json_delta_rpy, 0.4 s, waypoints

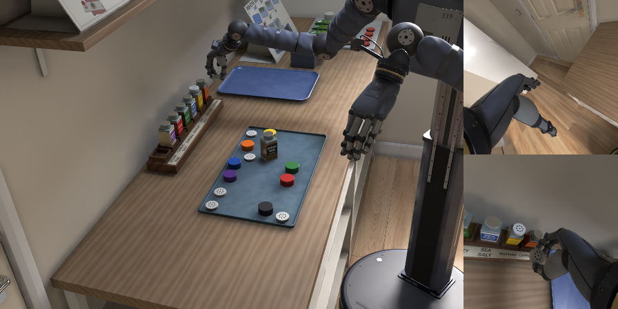R 196 -795 1031, 1 1 -100, 6 -100 -1, 29, tips 15 27 123, 25 72 125, 4 69 124, -10 43 56, -22 42 51. L 565 84 1265, 0 0 -100, -100 0 0, 96, tips 15 12 123, 21 -106 124, 4 -106 125, -13 -107 122, -28 -104 102. Base. Camera 1422 618 1882, -56 -63 -54, -71 70 -7

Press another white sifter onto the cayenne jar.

{"right": {"position": {"x": 14.8, "y": -73.3, "z": -5.9}, "rotation": {"roll": -0.5, "pitch": 0.2, "yaw": -6.0}, "grip": 0.15, "thumb": {"thumb_x": 5.2, "thumb_y": 40.0, "thumb_z": -19.7}, "index": {"index_x": -4.0, "index_y": -26.0, "index_z": -8.0}, "middle": {"middle_x": 2.0, "middle_y": -19.0, "middle_z": -8.0}, "ring": {"ring_x": -0.1, "ring_y": 0.3, "ring_z": -0.2}, "little": {"little_x": 0.7, "little_y": -0.8, "little_z": 0.7}}, "left": {"position": {"x": 0.0, "y": 0.0, "z": -0.1}}}
